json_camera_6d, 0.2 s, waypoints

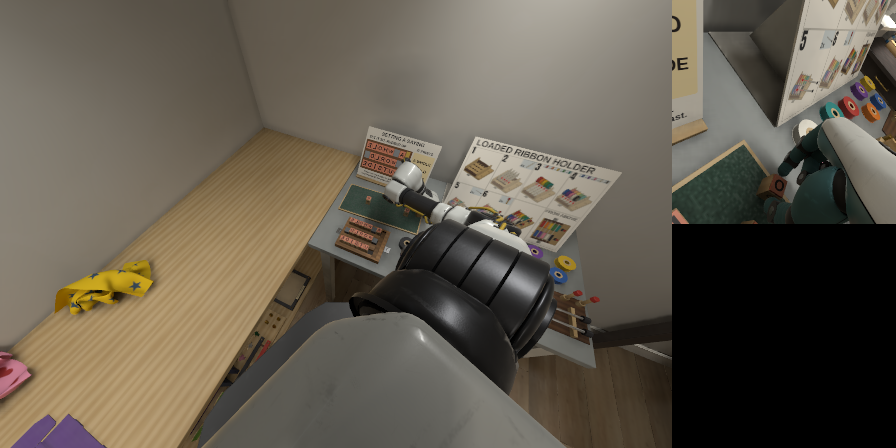R 331 -53 878, 0 57 82, 100 1 -1, 13, tips 15 27 124, 15 67 125, 6 43 74, -10 40 66, -22 39 60. Base. Head -44 55. Camera 737, 0 -57 -82
{"arm": {"position": [0.331, -0.053, 0.878], "rotation": [0.018, -0.823, 0.567, 1.000, 0.015, -0.010], "gripper": 0.013, "thumb": [0.015, 0.027, 0.124], "index": [0.015, 0.067, 0.125], "middle": [0.006, 0.043, 0.074], "ring": [-0.010, 0.040, 0.066], "little": [-0.022, 0.039, 0.060]}, "base": [0.000, 0.000, 0.000], "head": [-0.775, 0.966]}

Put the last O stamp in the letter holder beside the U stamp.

{"arm": {"position": [0.331, -0.049, 0.883], "rotation": [0.017, -0.824, 0.566, 1.000, 0.013, -0.011], "gripper": 0.013, "thumb": [0.015, 0.027, 0.125], "index": [0.015, 0.066, 0.125], "middle": [0.006, 0.044, 0.075], "ring": [-0.010, 0.040, 0.065], "little": [-0.021, 0.039, 0.060]}, "base": [0.000, 0.000, 0.000], "head": [-0.772, 0.965]}
